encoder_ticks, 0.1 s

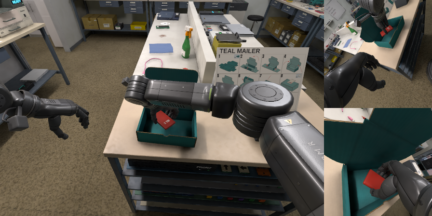R joints 89 -3 -98 71 58 -100 117, 529 40 84, 0 0 -100, 73 -69 0, 51, tips 16 13 124, 21 79 125, 4 79 125, -12 79 122, -27 75 109. L joints 44 84 -37 122 92 -61 -4, 387 312 152, 0 0 -100, -77 64 0, 48, tips 15 -15 124, 21 -78 125, 4 -78 125, -12 -79 122, -27 -81 109. Torso joints 333. Base. Head 4 42. Camera 83 10 551, 73 5 -68, 7 -100 0
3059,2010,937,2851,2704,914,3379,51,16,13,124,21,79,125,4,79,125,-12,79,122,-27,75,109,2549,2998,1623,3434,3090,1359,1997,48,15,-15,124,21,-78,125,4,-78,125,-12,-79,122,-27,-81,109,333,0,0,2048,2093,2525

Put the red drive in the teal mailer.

3005,2011,946,2838,2650,924,3377,36,17,36,120,21,67,124,4,72,124,-12,77,122,-27,75,109,2550,2998,1623,3434,3089,1359,1998,47,15,-15,124,21,-78,125,4,-79,125,-12,-79,122,-27,-80,109,333,0,0,2048,2093,2525
